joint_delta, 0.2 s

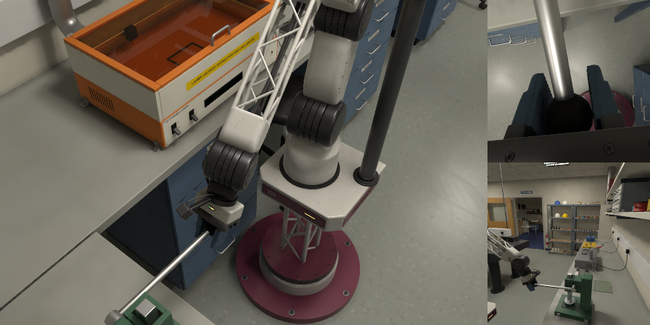R joints -10 -18 31 115 -9 27 16, 633 90 1049, 43 0 -90, 0 -100 0, 36. Camera 1088 545 1984, -53 -42 -73, -62 78 0

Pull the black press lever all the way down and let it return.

R500504506501496490504464
